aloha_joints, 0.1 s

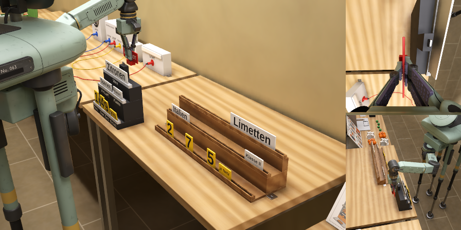R joints -56 112 78 69 73 109 96, 769 183 1022, -2 2 -100, -91 41 3, 3. Torso joints 587. Base. Camera -468 -918 1523, 73 53 -43, 57 -82 -4
[-0.972, 1.955, 1.366, 1.206, 1.279, 1.911, 1.676, 0.02, 0.587, 0.000, 0.000, 0.000]

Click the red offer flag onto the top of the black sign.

[-1.014, 2.004, 1.301, 1.235, 1.224, 1.947, 1.639, 0.00, 0.587, 0.000, 0.000, 0.000]
